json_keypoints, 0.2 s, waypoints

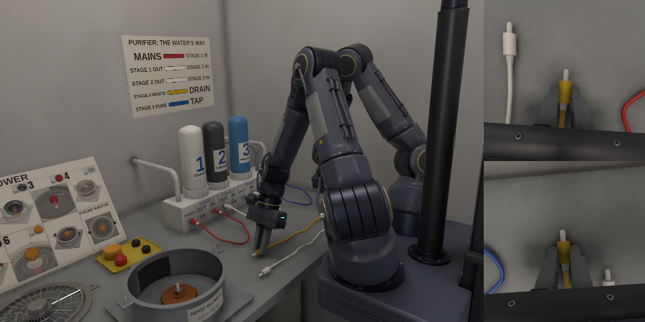R 360 -261 24, 0 -34 -94, -100 -1 1, 13. L 367 148 22, 1 34 -94, 100 -5 0, 13. Base. Camera -203 792 528, 67 -69 -27, -73 -68 -6
{"right": {"points": [360.6, -220.4, 136.4, 376.9, -261.2, 23.5, 343.6, -261.4, 23.7]}, "left": {"points": [365.3, 107.1, 134.9, 383.5, 147.6, 22.2, 350.3, 149.3, 22.3]}, "base": [0.0, 0.0, 0.000]}

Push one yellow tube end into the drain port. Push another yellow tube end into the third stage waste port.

{"right": {"points": [355.0, -217.0, 165.3, 370.4, -256.7, 52.6, 350.4, -259.5, 52.7]}, "left": {"points": [360.6, 103.7, 164.3, 377.4, 142.7, 51.6, 357.4, 146.3, 51.7]}, "base": [0.7, 0.0, 0.000]}
